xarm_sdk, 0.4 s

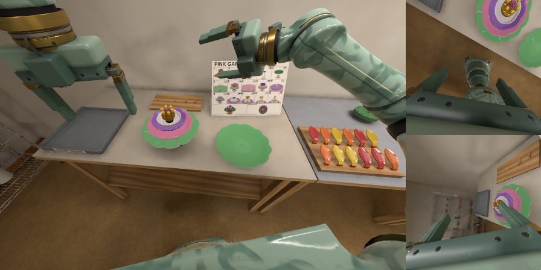R 521 -110 408, 61 73 -32, 17 -52 -84, 110. L 381 157 375, 0 0 -100, 0 -100 0, 110. Base. Camera 133 -13 551, 65 -11 -76, -16 -99 0
right.set_servo_cartesian([521.3, -110.0, 407.6, -111.1, -26.1, -30.2])
right.set_gripper_position(850)
left.set_servo_cartesian([381.3, 156.7, 374.9, 179.9, -0.2, 0.2])
left.set_gripper_position(850)
base.move(0.0, 0.0, 0.0)

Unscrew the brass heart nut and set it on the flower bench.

right.set_servo_cartesian([498.7, -114.4, 367.8, -119.2, -4.5, -31.8])
left.set_servo_cartesian([381.1, 156.8, 374.8, 179.9, -0.2, 0.2])
base.move(0.1, 0.1, 0.0)
